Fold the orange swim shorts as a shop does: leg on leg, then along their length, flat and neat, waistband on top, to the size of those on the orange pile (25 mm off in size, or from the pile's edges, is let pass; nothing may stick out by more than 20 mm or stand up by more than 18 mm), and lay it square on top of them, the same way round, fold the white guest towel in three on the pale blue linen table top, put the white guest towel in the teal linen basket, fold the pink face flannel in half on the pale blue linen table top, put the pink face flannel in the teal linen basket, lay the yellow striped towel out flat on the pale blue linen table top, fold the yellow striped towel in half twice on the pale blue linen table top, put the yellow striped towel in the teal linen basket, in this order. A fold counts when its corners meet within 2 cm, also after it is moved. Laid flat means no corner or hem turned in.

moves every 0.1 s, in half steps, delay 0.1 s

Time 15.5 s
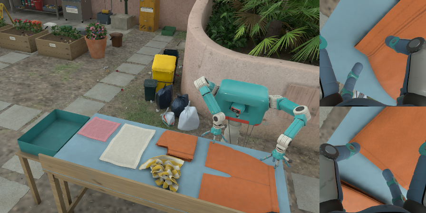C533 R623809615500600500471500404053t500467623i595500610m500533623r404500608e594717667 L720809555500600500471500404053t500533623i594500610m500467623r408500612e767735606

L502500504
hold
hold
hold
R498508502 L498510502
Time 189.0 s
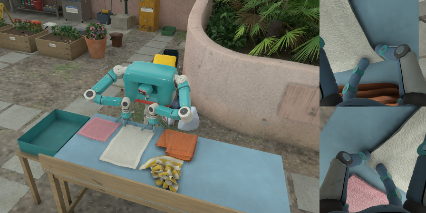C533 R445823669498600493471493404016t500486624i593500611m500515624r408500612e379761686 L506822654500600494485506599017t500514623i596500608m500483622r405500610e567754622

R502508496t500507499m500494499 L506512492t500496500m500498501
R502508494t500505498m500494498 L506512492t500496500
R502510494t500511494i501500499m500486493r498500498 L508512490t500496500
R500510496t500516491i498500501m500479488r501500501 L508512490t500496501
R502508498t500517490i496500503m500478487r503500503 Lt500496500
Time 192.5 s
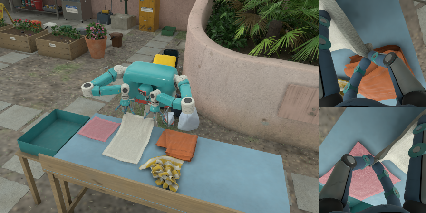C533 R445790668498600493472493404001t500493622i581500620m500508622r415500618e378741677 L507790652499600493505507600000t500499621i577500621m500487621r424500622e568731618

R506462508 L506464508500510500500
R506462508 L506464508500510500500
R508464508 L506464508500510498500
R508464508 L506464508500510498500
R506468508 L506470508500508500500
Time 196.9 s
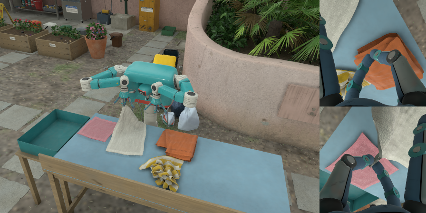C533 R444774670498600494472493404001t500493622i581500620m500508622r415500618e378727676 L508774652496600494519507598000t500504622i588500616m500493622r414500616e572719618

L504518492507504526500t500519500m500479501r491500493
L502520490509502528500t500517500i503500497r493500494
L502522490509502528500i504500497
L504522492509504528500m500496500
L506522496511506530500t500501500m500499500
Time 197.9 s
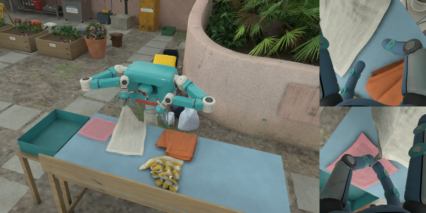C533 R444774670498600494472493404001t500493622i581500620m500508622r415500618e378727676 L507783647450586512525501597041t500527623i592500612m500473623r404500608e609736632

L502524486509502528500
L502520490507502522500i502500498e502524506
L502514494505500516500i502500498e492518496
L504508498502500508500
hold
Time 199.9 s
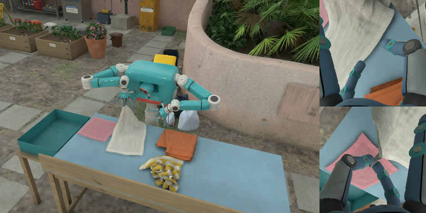C533 R444774670498600494472493404001t500493622i582500620m500508622r415500618e378728686 L509788651432571519526500596040t500527623i590500614m500473623r404500608e621741648

R499500476 B485500500
R499500474 B484500499
R499500472 Li503500497 B484500499
R499498474 Li503500497 B484500499
R497498474 Li503500497 B483500499
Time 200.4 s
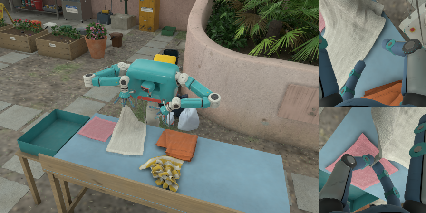C533 R444774670498600494472493404001t500493622i582500620m500508622r415500618e379728695 L512788659432571519526500596040t500527623i593500611m500473623r404500608e623741656

R497500474 L500504504 B483500499
R497500474 B484500499
R497500474 B484500499
R501502470 L506506500 B483500501
R513498470 B484500502
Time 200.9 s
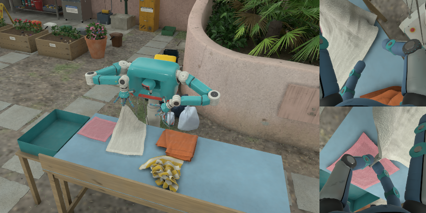C533 R442774671498600493471493404001t500493622i582500619m500508622r415500618e382728704 L512787668432571519527500596040t500527623i593500611m500473623r404500608e625741664

R517496471 L520506499 B486500502
R505500476 B487500501
R493504476 B487500500
R483510469 L490506486 B488500499
R479514459502502498500 B491500499
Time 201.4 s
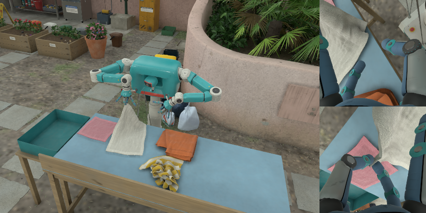C533 R447772674497600492472492404001t500493622i582500619m500508622r415500618e386729709 L518787679431571518526501596040t500527623i593500611m500473623r404500608e627741672

R485512466 L489508482 B493500499
R498502488 B494500499
R506494502 B494500499
R504496500 B496500500
R502502492 B498500500
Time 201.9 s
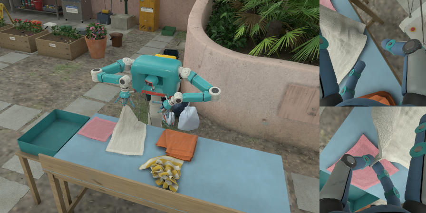C533 R444774671498600493471493405001t500493622i582500619m500508622r415500618e387729713 L517788680432571518526500596040t500527623i593500611m500473623r404500608e627742675

L502504494
hold
hold
hold
hold
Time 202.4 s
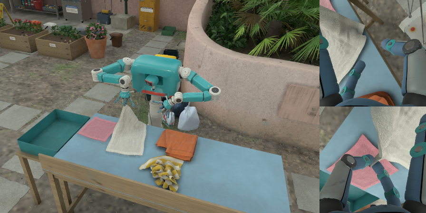C533 R445774671498600493471493405001t500493622i583500619m500508622r415500618e387729713 L518788681432571518526500596040t500527623i593500611m500473623r404500608e627742676

hold
hold
hold
hold
hold
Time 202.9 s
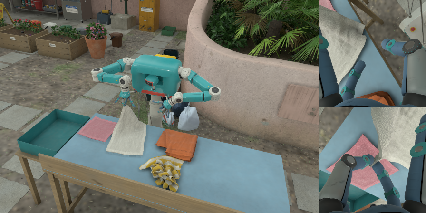C533 R444774671498600493471493405001t500493622i583500619m500508622r415500618e387729713 L517788680432571518526500596040t500527623i593500611m500473623r404500608e627742675

Le485474482
Le481448475
Le479444475
Le475450477
L504502500e473446477
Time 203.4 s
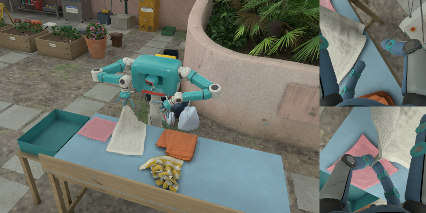C533 R444774671498600493471493405001t500493622i583500619m500508622r415500618e387729713 L517788680432571519526500596040t500527623i593500611m500473623r404500608e626734673

Le471446477
Le467446479
Le463446479
L504502500498500500500e465450483
Le459448483
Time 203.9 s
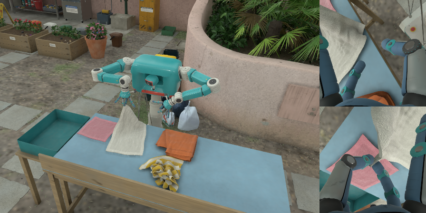C533 R444774671498600493471493405001t500493622i583500619m500508622r415500618e387729713 L517788680432571519526500596040t500527623i593500611m500473623r404500608e620719669

Le455446483
Le456448485
L502504502500500498500e452450486
Le450452488
L504502500e454458491
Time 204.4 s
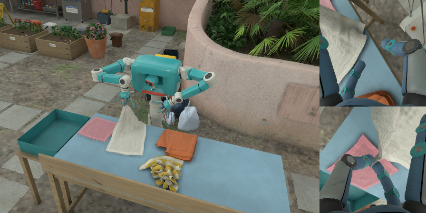C533 R444774671498600493471493405001t500493622i583500619m500508622r415500618e387729713 L517788680432571519526500596040t500527623i593500611m500473623r404500608e612706667

Le464470493
hold
L502502504e480490495
Le480490495
Le484492495
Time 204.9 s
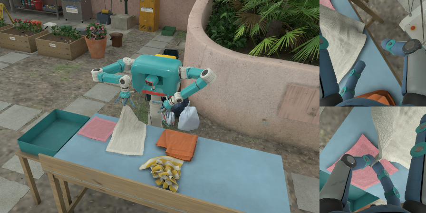C533 R444774671498600493471493405001t500493622i583500619m500508622r415500618e387729713 L518788680432571518526500596040t500527623i593500611m500473623r404500608e606699666

Le486496496
L502502502500500502500t500497500i503500497m500503500e486496496
L494504504502498502500t500496500m500505500e476496491
L486510504502494502500t500496500e460494485
L478516503502490504500t500496500m500505500
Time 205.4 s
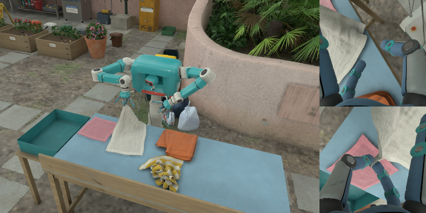C533 R444774671498600493471493405001t500493622i583500619m500508622r415500618e387729713 L517788681431570518526500597036t500524623i593500611m500475623r404500608e604698665

L472516503500486504500t500499500m500503499
L466518505502484506500t500494498i502500498m500509497r502500502
L460522505502482506500t500499500i503500497m500502500r500500501
L456526505504480506500t500495498i502500498m500507497r502500502
L454526507504478508500t500501501i504500496m500499501r500500499
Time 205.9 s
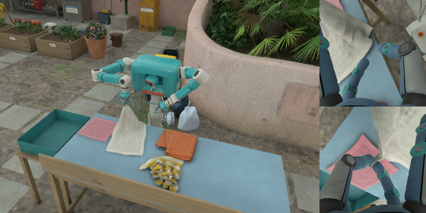C533 R444774671498600493471493405001t500493622i583500619m500508622r415500618e387729713 L508792681427567510513499599022t500519622i592500612m500483622r404500609e589699660

L454526507504476508500m500497501r499500499
L458524507504476508500
L462522507504476508500m500497501
L466522509504476508500
L472520509504476508500
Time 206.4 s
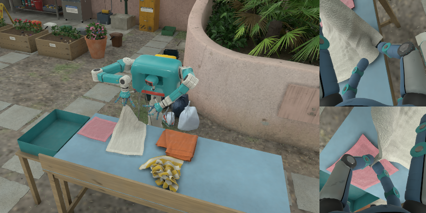C533 R444774671498600493471493405001t500493622i583500619m500508622r415500618e387729713 L495798682422562497491494599025t500519623i592500612m500481623r405500610e571708656

L478518507504478508500
L482518507504478508500
L484518509504476508500
L484518509504476508500
L484516509504476508500
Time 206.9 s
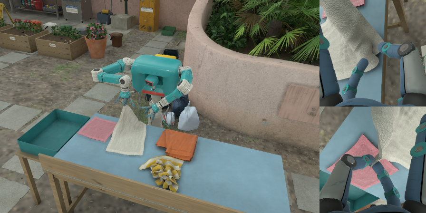C533 R444774671498600493471493405001t500493622i583500619m500508622r415500618e387729713 L488803683420557482470488595026t500520623i592500612m500481623r405500610e562719655

L486516506504476508500
L486516506502478508500
L488516506502478508500
L488516508504476506500
L488514508504476506500
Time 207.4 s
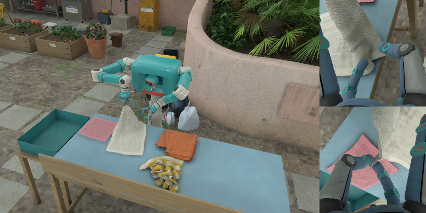C533 R444774671498600493471493405001t500493622i583500619m500508622r415500618e387729713 L484807684422553466451482585026t500520623i592500612m500481623r405500610e556732656

L488514506504476508500e484546511
L490514506504476508500
L492514506504478508500
L492512508504478508500
L492510506504476508500
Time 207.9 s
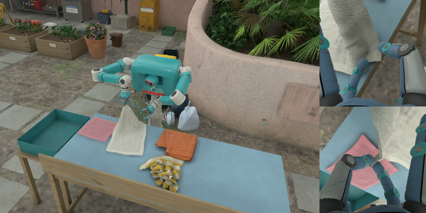C533 R444774671498600493471493405001t500493622i583500619m500508622r415500618e387729713 L481810685428550452435475571026t500520623i592500612m500481623r405500610e552745659

L494510506504476508500
L496510504504478508500
L498508506504480508500
L498508506504480506500
L500506504502482504500
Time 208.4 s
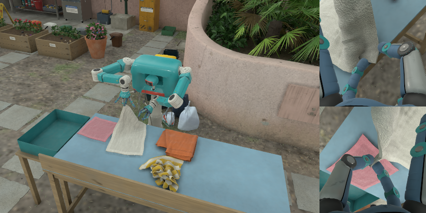C533 R444774671498600493471493405001t500493622i583500619m500508622r415500618e387729713 L479813686436548439423467555026t500520623i592500612m500481623r405500610e549756664

L500504504502486504500
L502504504502488504500
L502504502502490504500
hold
hold
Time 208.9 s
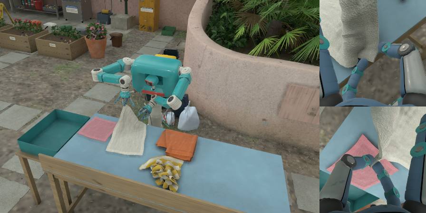C533 R444774671498600493471493405001t500493622i583500619m500508622r415500618e387729713 L479814686443547432418463543026t500520623i592500612m500481623r405500610e547761667

hold
hold
hold
L502500500
hold
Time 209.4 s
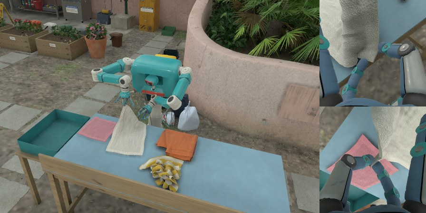C533 R444774671498600493471493405001t500493622i583500619m500508622r415500618e387729713 L479814686444547432418463543026t500520623i592500612m500481623r405500610e547761667

hold
hold
L504502502502498504500m500501500r499500499
L506504504504494506500t500496499i503500497m500506498r500500499
L506506504508492508500t500497500i504500496m500502500r499500499
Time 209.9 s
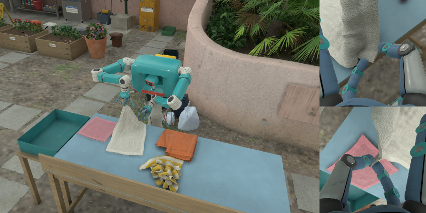C533 R444774671498600493471493405001t500493622i583500619m500508622r415500618e387729713 L479813686443547432418462542026t500520623i592500612m500481623r405500610e547761667

L506506504510492510500t500497499i504500497m500504498
L506508506512490512500t500493497i502500499m500511495r500500499
L506508506514488514500t500499500i503500497m500501500r498500498
L508508504514486516500t500496498i500500499m500505498r499500499
L508510504517484517500t500504502i503500497m500494503r496500496
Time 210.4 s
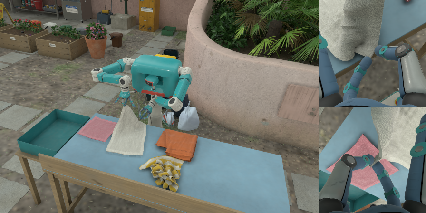C533 R444774671498600493471493405001t500493622i583500619m500508622r415500618e387729713 L480815687445549432419450530010t500513621i593500611m500489620r408500612e550766669

L508510506519484517500i503500497m500495503r497500497
L506508504517484517500i506500495
L504508504517484517500
L506510504519484517500i503500497r494500495
L506508504519484517500
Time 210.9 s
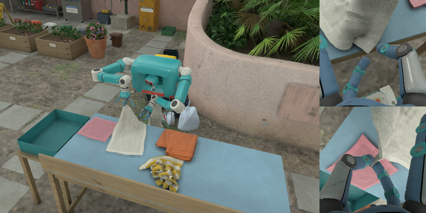C533 R444774671498600493471493405001t500493622i583500619m500508622r415500618e387729713 L481817688447551432425434509019t500517623i595500610m500484623r408500612e555772671

L504508502517484517500i501500499r497500497
L504508502517486517500i502500498r498500498
L504506502519486517500i502500498
L504506504519484517500i503500497r498500498
L502506502517484517500i502500498r497500497
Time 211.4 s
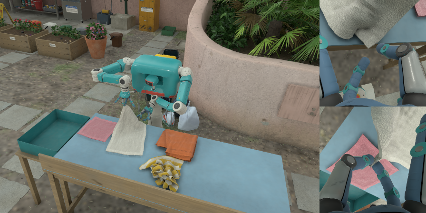C533 R444774671498600493471493405001t500493622i583500619m500508622r415500618e387729713 L482819688448554433438423486020t500517623i593500611m500484623r406500610e561778674

L502506502517484517500
L504506500519484517500
L504506500519484517500i502500498r498500498
L502504502517484517500
L502504502514488516500i502500498
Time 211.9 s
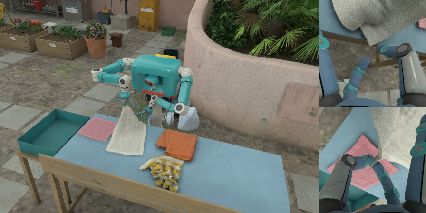C533 R444774671498600493471493405001t500493622i583500619m500508622r415500618e387729713 L482820688450556435455418464020t500517623i592500612m500484623r406500610e565783677

L502502500510490512500i502500498
L502502498i502500498
L498504496502498502500i502500498
L498504492
L498502488i504500497
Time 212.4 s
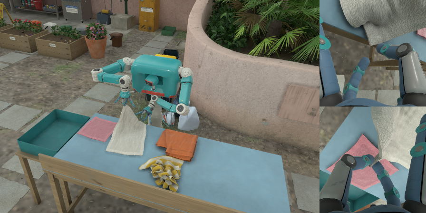C533 R444774671498600493471493405001t500493622i583500619m500508622r415500618e387729713 L482821688450557435465418455020t500517623i590500614m500484623r406500611e567785679

L495502484
L493504484
L494504486i503500497
L496502486i503500497
L496500488i503500497
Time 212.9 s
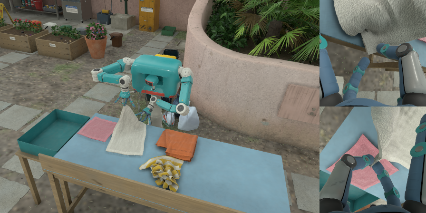C533 R444774671498600493471493405001t500493622i583500619m500508622r415500618e387729713 L480821684450558436465418454020t500517623i594500611m500484623r406500611e567784678

L496500490
L498502492
L500502494
L500502496
hold
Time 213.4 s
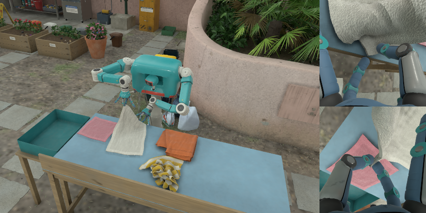C533 R444774671498600493471493405001t500493622i583500619m500508622r415500618e387729713 L478821681450558435465418455020t500517623i593500611m500484623r406500611e567783677

hold
R502498502 L502502500
L502504502
R504494504 L502504504
R504494506 L502504504
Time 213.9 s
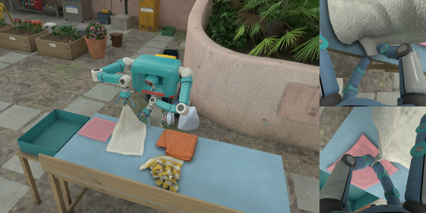C533 R444773671498600493471493405001t500493622i583500619m500508622r415500618e387729713 L478821681450558435465418454020t500517623i593500611m500483623r406500611e567783677

R504492506 L504504504
R504492504 L504504506
R504494504 L504504506
R504494504 L502504504
R504494504 L502504504
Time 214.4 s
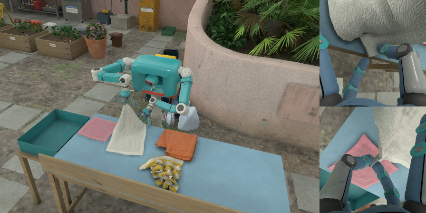C533 R445771672498600493471493405001t500493622i583500619m500508622r415500618e387728713 L478822682450558436465418455020t500517623i593500611m500483623r406500611e567784678

R504496504 L504504504
R502498504
hold
hold
hold
